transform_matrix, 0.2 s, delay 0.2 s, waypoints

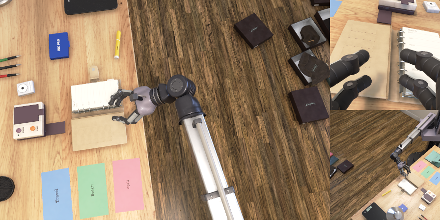R 412 821 79, -61 62 -49, 64 76 15, 36, tips 18 -26 147, 18 26 147, -18 26 147, -18 -26 146. Camera 272 518 973, 25 18 -95, 59 -81 0
matrix: -0.466 0.637 -0.614 0.412 0.219 0.755 0.617 0.821 0.857 0.153 -0.492 0.079; gripper: 0.036; thumb: 0.018 -0.026 0.147; index: 0.018 0.026 0.147; middle: -0.018 0.026 0.147; ring: -0.018 -0.026 0.146

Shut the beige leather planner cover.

matrix: -0.674 0.432 -0.599 0.337 -0.004 0.809 0.588 0.771 0.739 0.399 -0.543 0.067; thumb: 0.018 -0.026 0.146; ring: -0.018 -0.025 0.147
